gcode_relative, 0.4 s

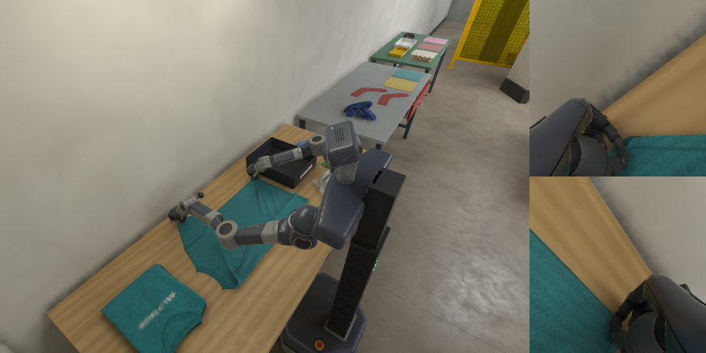R 643 -230 812, 1 -31 -95, 100 0 1, 0, tips 14 44 120, 17 51 121, 6 43 71, -10 40 63, -21 39 57. L 758 268 813, 2 0 -100, -100 0 -2, 0, tips 16 -40 121, 17 -53 122, 7 -43 70, -10 -40 62, -21 -39 56. Base. Camera -198 873 1987, 44 -63 -64, -82 -57 0

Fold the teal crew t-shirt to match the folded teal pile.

T1 G91 G1 X-2.2 Y0.3 Z0.2
T1 M100 (thumb) 0.2 1.6 -1.1
T1 M100 (index) 0.6 -1.9 -0.3
T1 M100 (middle) 0.1 0.2 -4.3
T1 M100 (ring) 0.1 0.1 -3.4
T1 M100 (little) -0.5 0.0 -1.6
T2 G91 G1 X-3.0 Y-0.2 Z0.5
T2 M100 (thumb) 0.3 -2.7 -1.5
T2 M100 (index) 1.5 3.8 -2.0
T2 M100 (middle) 0.0 -0.1 -2.7
T2 M100 (ring) 0.1 0.1 -2.7
T2 M100 (little) -0.5 -0.6 -2.9
